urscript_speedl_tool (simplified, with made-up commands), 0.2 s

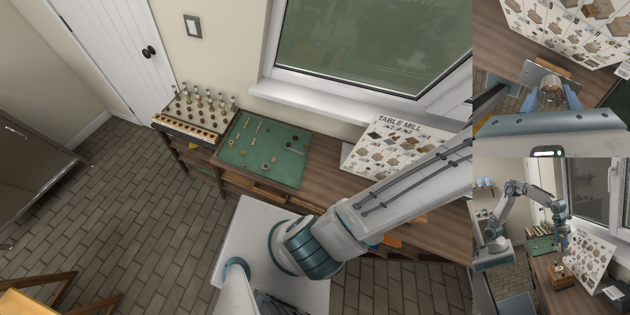R 723 497 210, 1 100 0, 99 -1 12, 47. Base. Camera 755, 0 87 50, 100 0 0

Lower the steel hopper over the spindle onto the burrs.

speedl(in_tool([-0.043, -0.019, 0.007, 0.00, 0.02, 0.00]), a=5)
rq_move(169)
set_base([0.000, 0.000, 0.00])
